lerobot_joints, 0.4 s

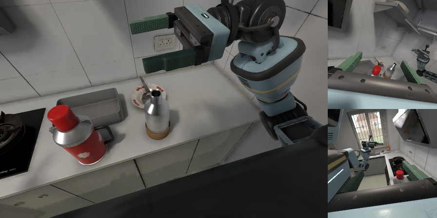R joints 65 32 -21 125 -71 60 -19, 361 -51 503, -2 100 -7, 100 2 7, 110. L joints 18 48 61 133 -72 78 4, 319 397 506, 79 -61 -7, -59 -79 18, 110. Torso joints 490. Base. Head -16 49. Camera 125 -21 610, 63 -18 -76, -27 -96 0
{"right_j1.pos": 65.3, "right_j2.pos": 32.3, "right_j3.pos": -20.9, "right_j4.pos": 125.2, "right_j5.pos": -71.5, "right_j6.pos": 60.4, "right_j7.pos": -19.4, "right_grip.pos": 100, "left_j1.pos": 17.8, "left_j2.pos": 47.6, "left_j3.pos": 61.5, "left_j4.pos": 133.0, "left_j5.pos": -71.6, "left_j6.pos": 78.0, "left_j7.pos": 3.6, "left_grip.pos": 100, "t1.pos": 489.8, "forward.pos": 0.0, "left.pos": 0.0, "turn_left.pos": 0.0, "pan.pos": -15.6, "tilt.pos": 49.2}

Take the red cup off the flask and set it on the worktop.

{"right_j1.pos": 65.3, "right_j2.pos": 32.3, "right_j3.pos": -20.8, "right_j4.pos": 125.2, "right_j5.pos": -71.4, "right_j6.pos": 60.4, "right_j7.pos": -19.4, "right_grip.pos": 100, "left_j1.pos": 17.8, "left_j2.pos": 47.6, "left_j3.pos": 61.5, "left_j4.pos": 133.0, "left_j5.pos": -71.6, "left_j6.pos": 78.0, "left_j7.pos": 3.6, "left_grip.pos": 100, "t1.pos": 489.8, "forward.pos": 6.9, "left.pos": 69.1, "turn_left.pos": 0.4, "pan.pos": -15.5, "tilt.pos": 49.2}
